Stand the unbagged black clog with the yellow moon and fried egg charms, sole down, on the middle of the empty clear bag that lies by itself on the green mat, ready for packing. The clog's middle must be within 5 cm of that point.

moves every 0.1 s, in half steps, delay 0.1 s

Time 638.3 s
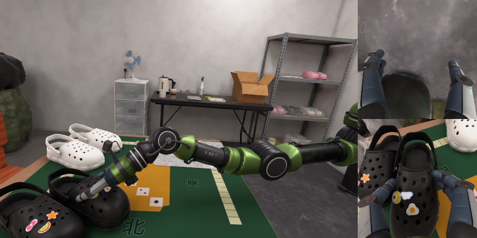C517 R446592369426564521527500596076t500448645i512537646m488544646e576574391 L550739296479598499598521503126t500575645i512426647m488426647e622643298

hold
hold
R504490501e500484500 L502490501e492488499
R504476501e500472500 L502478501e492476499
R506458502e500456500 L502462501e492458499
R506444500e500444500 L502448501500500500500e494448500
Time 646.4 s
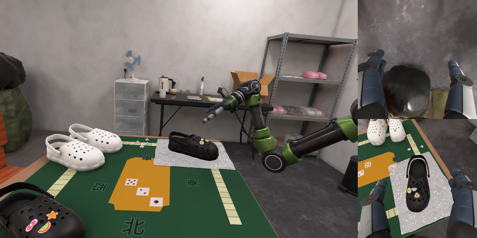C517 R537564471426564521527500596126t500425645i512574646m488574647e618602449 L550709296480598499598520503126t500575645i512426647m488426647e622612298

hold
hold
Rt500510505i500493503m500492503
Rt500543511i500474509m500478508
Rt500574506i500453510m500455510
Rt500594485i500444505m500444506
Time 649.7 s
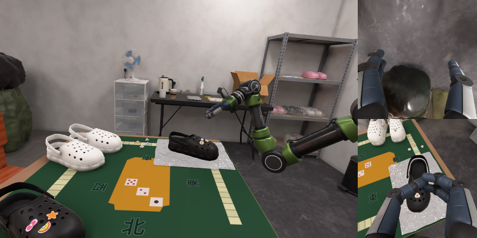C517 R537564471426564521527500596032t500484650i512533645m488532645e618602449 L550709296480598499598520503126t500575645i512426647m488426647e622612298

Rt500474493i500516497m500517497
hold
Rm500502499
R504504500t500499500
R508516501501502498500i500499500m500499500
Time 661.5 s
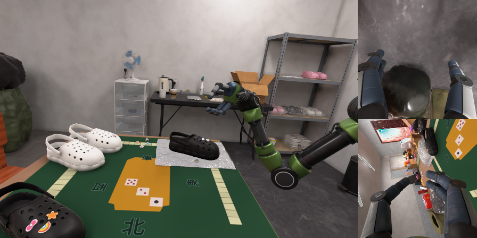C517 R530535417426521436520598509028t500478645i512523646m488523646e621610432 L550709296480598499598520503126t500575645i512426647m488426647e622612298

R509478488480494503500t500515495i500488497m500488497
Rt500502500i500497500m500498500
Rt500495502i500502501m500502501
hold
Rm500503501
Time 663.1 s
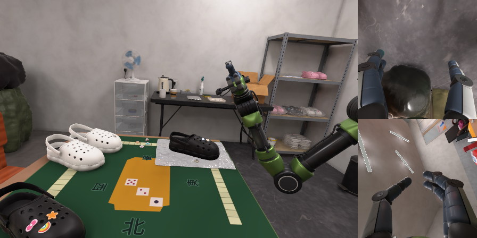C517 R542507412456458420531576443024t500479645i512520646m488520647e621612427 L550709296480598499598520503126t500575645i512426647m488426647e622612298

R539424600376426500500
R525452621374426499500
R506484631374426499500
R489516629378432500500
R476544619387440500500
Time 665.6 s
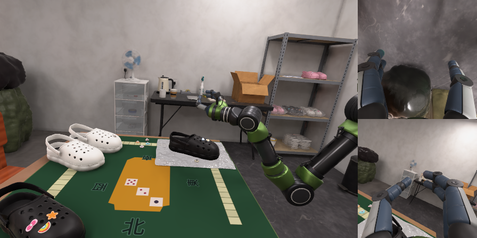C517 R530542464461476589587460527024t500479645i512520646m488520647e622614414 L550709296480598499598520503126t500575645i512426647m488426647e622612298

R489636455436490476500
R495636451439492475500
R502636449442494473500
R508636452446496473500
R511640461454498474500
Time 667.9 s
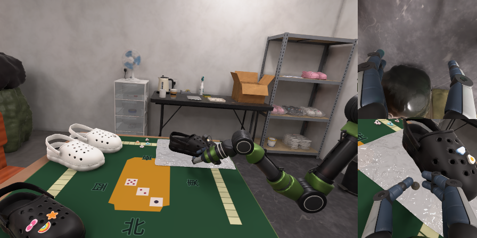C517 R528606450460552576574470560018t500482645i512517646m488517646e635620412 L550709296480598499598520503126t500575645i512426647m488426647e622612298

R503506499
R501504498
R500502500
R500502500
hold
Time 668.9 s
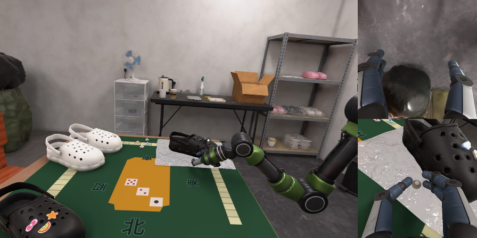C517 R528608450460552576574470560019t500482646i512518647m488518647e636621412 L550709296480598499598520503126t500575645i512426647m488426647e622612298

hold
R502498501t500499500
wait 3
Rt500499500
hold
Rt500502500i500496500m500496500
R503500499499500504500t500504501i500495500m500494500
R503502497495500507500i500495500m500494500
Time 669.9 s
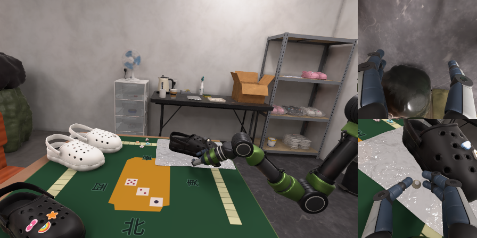C517 R528608450460552576574470560018t500482645i512517647m488517647e636621412 L550709296480598499598520503126t500575645i512426647m488426647e622612298

R505502498495500507500t500505500i500494500m500494500
Rt500506500i500494500m500499500
R502502501499500502500t500507499i500494500m500499499
Rt500506500i500494500
Rt500506500i500494500
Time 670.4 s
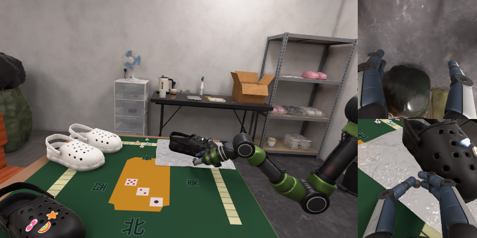C517 R529608450458552575575474560005t500489646i512509647m488513648e638621412 L550709296480598499598520503126t500575645i512426647m488426647e622612298

Rt500501500i500494500
Rt500502499i500498499m500497499
Rt500506498i500496498m500494499
Rt500507497i500496497m500493498
Ri500496498
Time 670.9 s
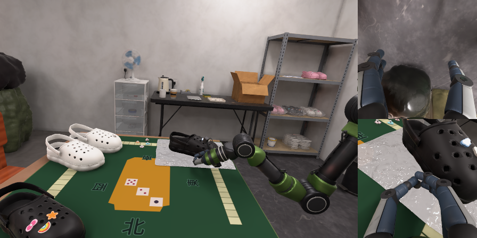C517 R528608450458552575575474560000t500493646i512503647m488513647e638621412 L550709296480598499598520503126t500575645i512426647m488426647e622612298

hold
hold
hold
R499502497
R497502492
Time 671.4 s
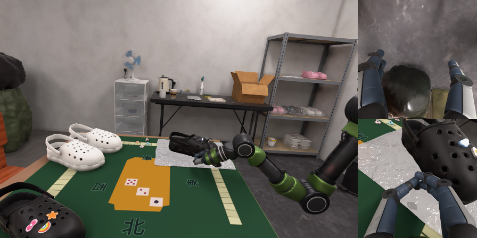C517 R528608450458552575575474560000t500496645i512503646m488509646e638621412 L550709296480598499598520503126t500575645i512426647m488426647e622612298

R492502486
R487502482
R481500476
R479500471
R478500468
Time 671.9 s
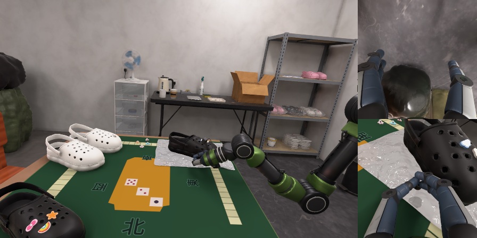C517 R526608447458552575576474560000t500496644i512503646m488509646e636621412 L550708296480598499598520503126t500575645i512426647m488426647e622612298

R478502468
R478502468
R479500471
R484500475
R488500480
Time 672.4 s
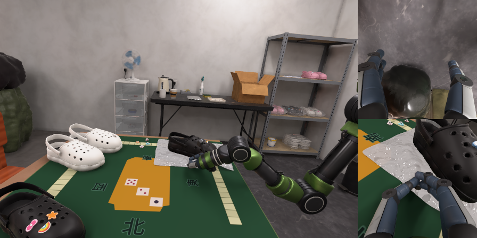C517 R521608440458552575576474560000t500496644i512503646m488510646e632619410 L550709296480598499598520503126t500575645i512426647m488426647e622612298

R494502489
Rt500501500i500496499m500499500
R499500497t500502499
Rt500503499i500495498m500498499
Rm500497499
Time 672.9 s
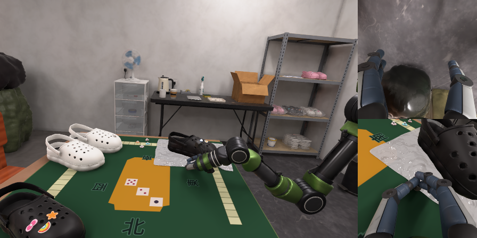C517 R519608438458552575575474560000t500497644i512504647m488510646e630618409 L550709296480598499598520503126t500575645i512426647m488426647e622612298

hold
hold
hold
hold
hold
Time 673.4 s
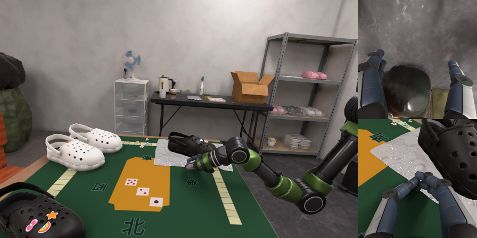C517 R519608438458552575575474560000t500497644i512503647m488509646e630618409 L550709296480598499598520503126t500575645i512426647m488426647e622612298

hold
hold
hold
hold
hold
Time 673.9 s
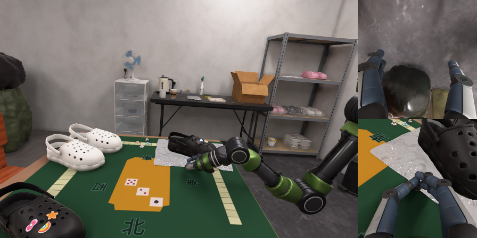C517 R519608438458552575575474560000t500497644i512503647m488509646e630618409 L550709296480598499598520503126t500575645i512426647m488426647e622612298

R500500496
R498500493
R496500488
R494500483
R493500480
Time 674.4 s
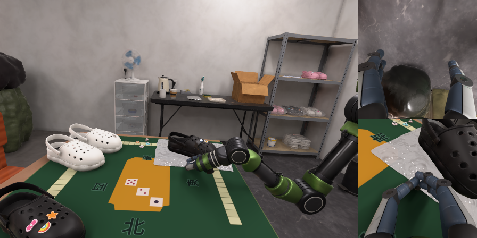C517 R519608437458552575575474560000t500497645i512503647m488510646e630618408 L550709296480598499598520503126t500575645i512426647m488426647e622612298

R493500480
R491500479
R491500479
R491500479
R493498480
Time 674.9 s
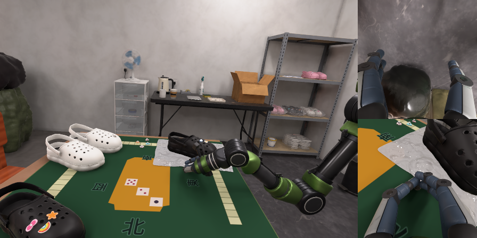C517 R517608433458552575575474560000t500497644i512503647m488510646e628618407 L550709296480598499598520503126t500575645i512426647m488426647e622612298

R496494488
R500486496
R503472503
R505462508
R506458511
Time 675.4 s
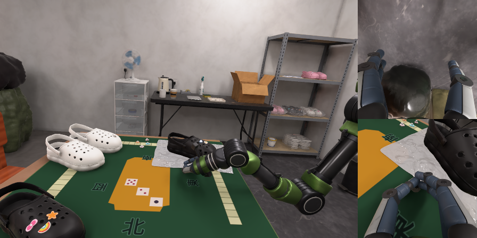C517 R515606430458552575575474560000t500497645i512503647m488508646e627617406 L550709296480598499598520503126t500575645i512426647m488426647e622612298

R506462511
R504474506i500496498
R503488503t500501500i500498499m500501500
Rm500501500
Rm500500501
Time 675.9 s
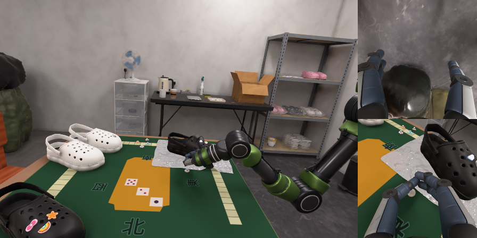C517 R516600432458552574575474560000t500497645i512504647m488508646e624615406 L550709296480598499598520503126t500575645i512426647m488426647e622612298

Rt500502499m500499500
Rm500499500
hold
Rt500501499i500498499
Rt500494502i500505501m500506502
Rt500480506i500526506m500525506
Rt500448506i500542506m500544505
Rt500441501i500558500m500554500
Rt500453496i500547495m500542496
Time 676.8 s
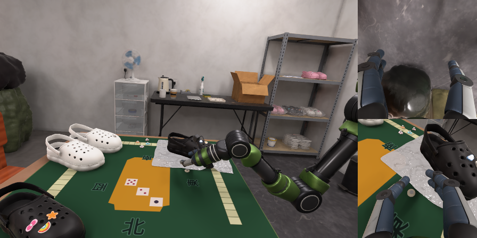C517 R516600432458552575575474560057t500463653i512534653m488539653e624615406 L550709296480598499598520503126t500575645i512426647m488426647e622612298

Rt500473493m500526494
Ri500514495
hold
Rt500501499i500500499m500499499
R503494499498502499500t500510500i500490500m500490500
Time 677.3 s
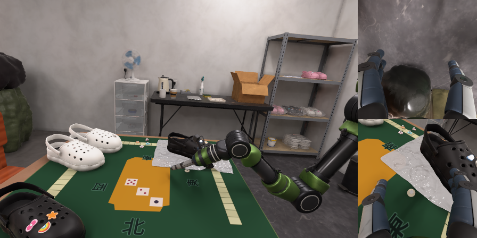C517 R516600432458552575575474560126t500426646i512573647m488573647e624615406 L550709296480598499598520503126t500575645i512426647m488426647e622612298

R501490498494504500500t500512500i500489500m500488500
R501484496485508499500t500511500i500490500m500489500
R500482496477514498500t500511499i500490499m500490499
R500482494472518496500t500511500i500490500m500489500
R500484494470520495500t500511500i500490500m500489500
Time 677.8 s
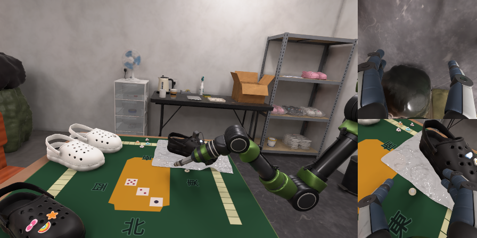C517 R516598431463559571579479558097t500442646i512557647m488556647e621614406 L550709296480598499598520503126t500575645i512426647m488426647e622612298

R500488494468520494500t500512499i500489500m500488499
R500492494466520493500t500511495i500489497m500489495
R501496496466520493500t500512489i500489492m500488489
R501500496468520494500t500513485i500488486m500487485
R500502500468522494500t500511489i500488487m500489489
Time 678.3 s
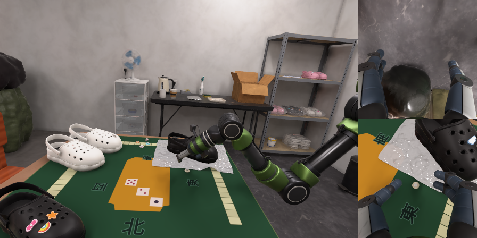C517 R516597430476577559586489549060t500461638i512539642m488537639e612608407 L550709296480598499598520503126t500575645i512426647m488426647e622612298

R500506500468522494500t500511494i500489491m500490494
R500506500467522496500t500499500i500501500m500502500
R502506501465520495500t500504498i500497498m500497499
R502504501465520495500t500501499i500498499m500499499
R501506503468520494500t500505498i500496498m500496499
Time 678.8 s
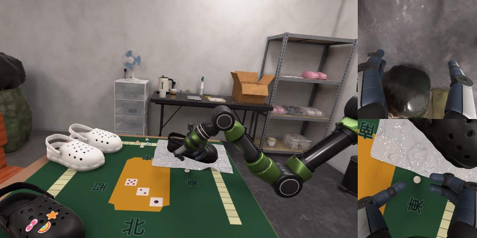C517 R516599429489592538594497535039t500472629i512529631m488528631e605603412 L550709296480598499598520503126t500575645i512426647m488426647e622612298

R501506503468520494500t500504499i500497499m500497499
R501508503468520494500t500504499
R501508503465520495500t500500501i500499500m500500501
R501510503467522496500t500501500i500498500m500498500
R501514503468520494500t500500501i500500501m500500501
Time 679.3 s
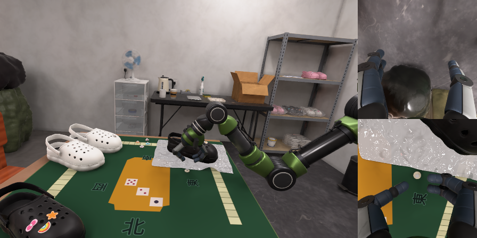C517 R516601429496598517598500521034t500475629i512526630m488525630e603600416 L550709296480598499598520503126t500575645i512426647m488426647e622612298

R501516503470520495500t500503499i500498500m500498499
R501518503478514496500t500499500i500499500m500499500
R502516501
R503512499
hold
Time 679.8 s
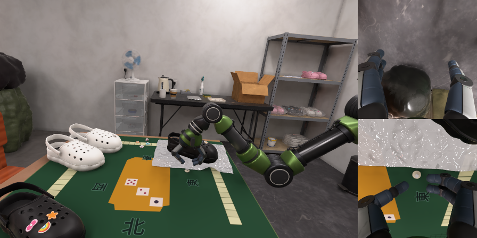C517 R517605429500600500599500510032t500475629i512525630m488524630e603600420 L550709296480598499598520503126t500575645i512426647m488426647e622612298

hold
R500498500
hold
hold
R503508499
R503520499
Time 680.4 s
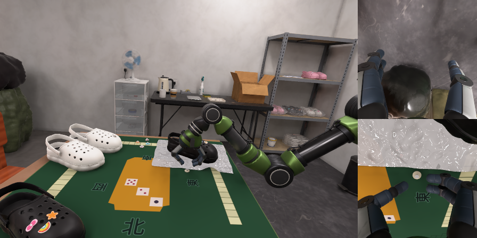C517 R516605429500600500599500510032t500475629i512525630m488524630e603600420 L550709296480598499598520503126t500575645i512426647m488426647e622612298

R503526499
R502526501
R502516501
hold
hold
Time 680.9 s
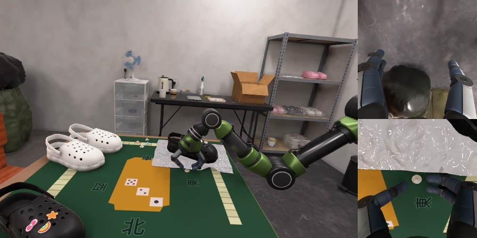C517 R516610429500600500599500510032t500475629i512525630m488524630e605602419 L550709296480598499598520503126t500575645i512426647m488426647e622612298

hold
R501500498
R501504498
R503508499
R502510501
R502510501
R502508501
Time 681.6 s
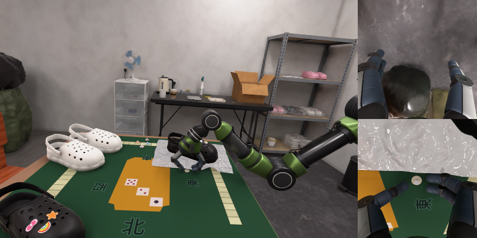C517 R516612429500600500599500510032t500475629i512525630m488524630e606603419 L550709296480598499598520503126t500575645i512426647m488426647e622612298

R503508499
R503508499
R501510498
R503498499t500500501
hold
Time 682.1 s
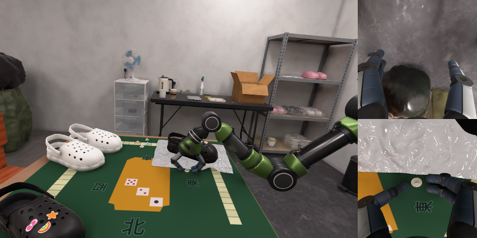C517 R516613429500600500599500510032t500475628i512524630m488524630e607603419 L550708296480598499598520503126t500575645i512426647m488426647e622612298

Ri500499501
hold
Rt500500501
hold
R500500500t500505500i500495500m500495500
hold
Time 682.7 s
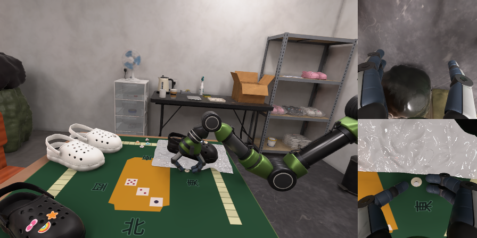C517 R517613429500600500599500510032t500475630i512523631m488524630e607603419 L550709296480598499598520503126t500575645i512426647m488426647e622612298

Rt500505500i500495500m500495500
Rt500505500i500495500m500495500
Rt500505500i500495500m500495500
Rt500506500i500495500m500495500
Rt500506500i500495500m500495500
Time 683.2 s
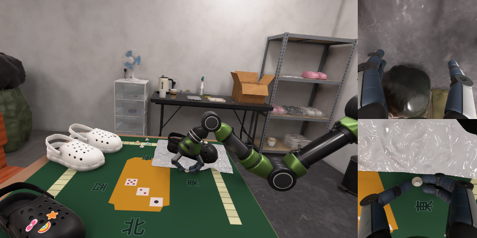C517 R516613429500600500599500510018t500481630i512516631m488516630e606603419 L550709296480598499598520503126t500575645i512426647m488426647e622612298

Rt500501499i500495500m500495500
R504500501i500498500m500495500
Ri500501499m500495500
Rt500499500i500502500m500495500
Ri500499500m500500499
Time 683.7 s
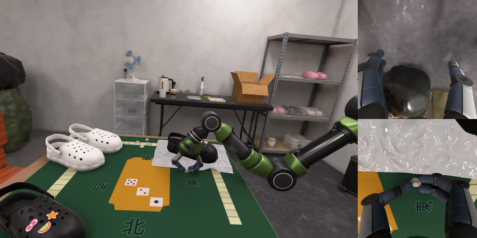C517 R516613429500600500599500510011t500483629i512512630m488509631e607603419 L550709296480598499598520503126t500575645i512426647m488426647e622612298

Rt500502499i500497499m500500499
R501500498
hold
Ri500499500
hold
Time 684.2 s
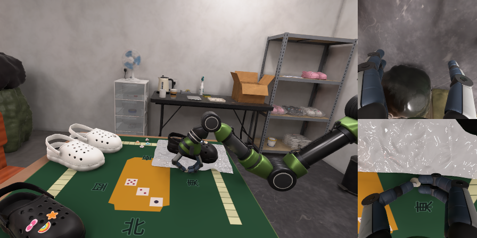C517 R516613429500600500599500510008t500484628i512510630m488508630e607603419 L550709296480598499598520503126t500575645i512426647m488426647e622612298

R502500501
hold
hold
hold
Rt500501500i500499500m500499500
hold
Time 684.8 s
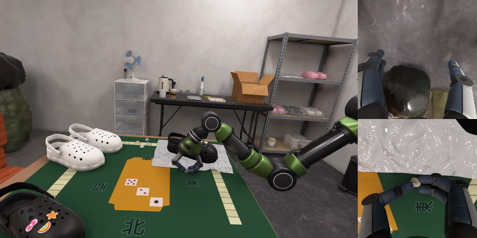C517 R516613429500600500599500510008t500484628i512510630m488508630e607603419 L550709296480598499598520503126t500575645i512426647m488426647e622612298

R503500499t500502500
Ri500498499
Rm500499499
Rt500502499m500498499
hold
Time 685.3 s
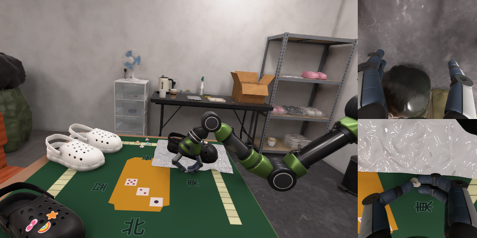C517 R516613429500600500599500510007t500484629i512509630m488507630e607603419 L550709296480598499598520503126t500575645i512426647m488426647e622612298

hold
R502496501m500499500
R503490499
R503482499
R501476496499500502500
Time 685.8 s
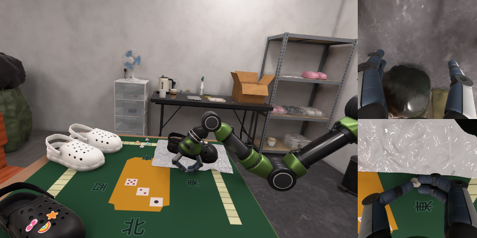C517 R517613429500600500599500510007t500484628i512509629m488507630e606603419 L550709296480598499598520503126t500575645i512426647m488426647e622612298

R502474494499500504500
R502474490499500508500
R506476485500500517500
R509480478500500523500
R512480468498500527500
